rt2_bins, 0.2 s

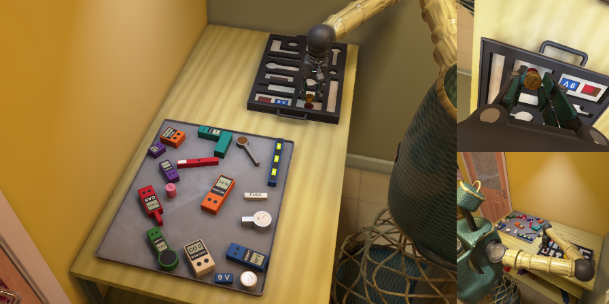R 513 -310 887, 0 1 -100, 99 14 0, 31. Base. Camera 326 936 1899, 26 -63 -73, -93 -38 0

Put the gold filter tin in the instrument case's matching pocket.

0 127 125 118 128 128 128 192 128 128 128
